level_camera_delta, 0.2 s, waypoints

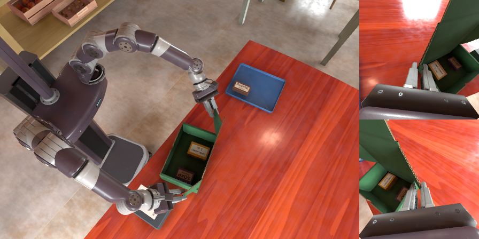R -21 927 122, 72 67 18, 26 -1 -97, 14. L 120 927 466, 39 66 -65, -86 0 -51, 14. Base. Camera 1122, -3 90 43, 100 3 0

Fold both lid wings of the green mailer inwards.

R493501513500499500499 L485501495500501500499 B500500500
